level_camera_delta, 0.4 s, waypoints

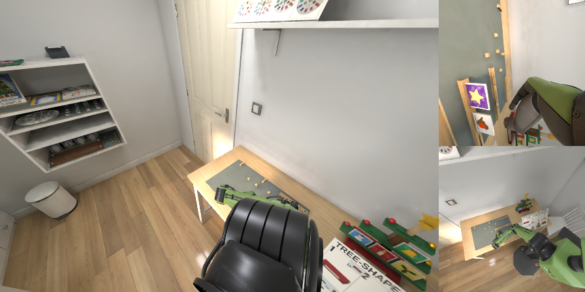R 192 746 398, 63 63 -44, 59 -3 81, 9, tips 15 29 124, 16 63 125, 6 43 72, -10 40 65. Base. Head -60 39. Camera 881, 0 63 78, 100 0 0

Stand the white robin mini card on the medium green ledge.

R500501501499501499503t500499501i499503501m500500501r500499502 B500500500 E500500
